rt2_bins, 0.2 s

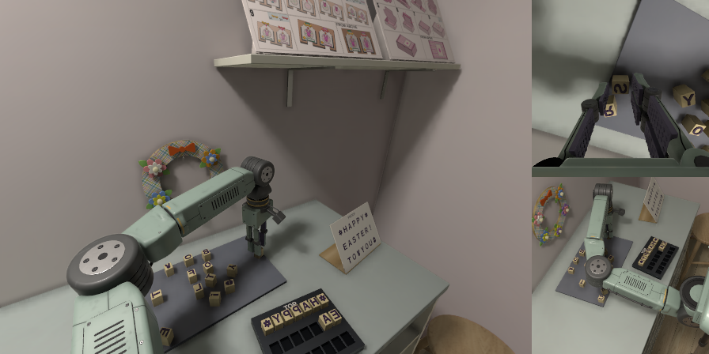R 711 -313 56, 0 0 -100, -41 91 0, 31. Base. Camera 235 -48 532, 78 -48 -41, -52 -85 0

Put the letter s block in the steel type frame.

0 128 128 121 128 128 128 190 128 128 128
